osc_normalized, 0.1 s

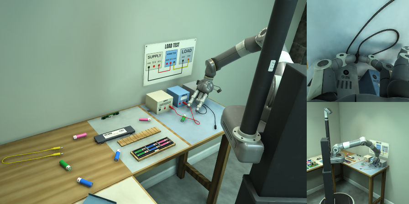R 689 126 8, -2 15 -99, -82 56 10, 6, tips 0 -18 158, 30 121 160, 0 11 160, -30 124 157. Base. Camera -712 508 753, 88 -5 -47, -2 -100 6

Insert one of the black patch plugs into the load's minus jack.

[0.000, 0.000, 0.000, 0.000, 0.000, 0.000, 1.00, 0.000, 0.008, -0.001, 0.000, -0.024, 0.023, 0.000, -0.009, -0.004, 0.000, -0.015, 0.012, 0.000, 0.000, 0.000]
